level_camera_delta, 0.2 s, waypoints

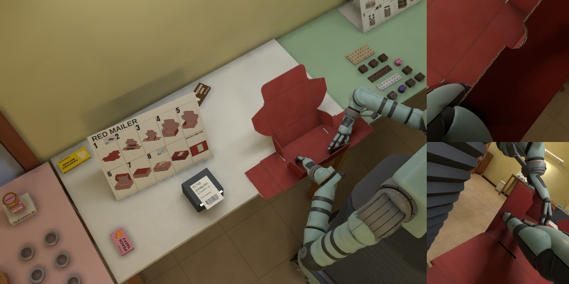R 514 1640 910, 0 96 -29, -69 -22 -69, 25, tips 47 87 63, 23 120 82, 4 129 86. L 343 1616 768, -7 99 9, 44 12 -89, 81, tips 13 7 103, 18 -89 104, 4 -90 105. Base. Camera 2404, -1 87 49, 100 1 0

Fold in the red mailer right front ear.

R501501499500500500501t501500500i500500499m500500500 L501507498497500498488t500500500i500500500m501511502 B500500500
